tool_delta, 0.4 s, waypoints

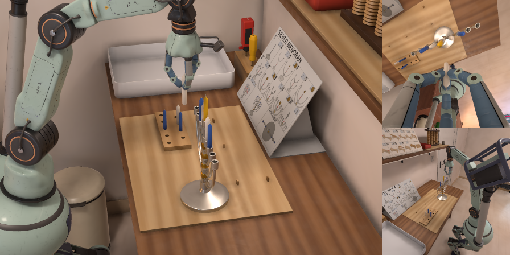R -21 806 1462, 0 100 1, -68 0 -73, 7, tips 0 -12 146, 10 6 146, -9 6 146. Base. Camera 1201, 0 54 84, 100 0 0

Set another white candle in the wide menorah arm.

R589517493500500508493t500509495i487494493m511492493
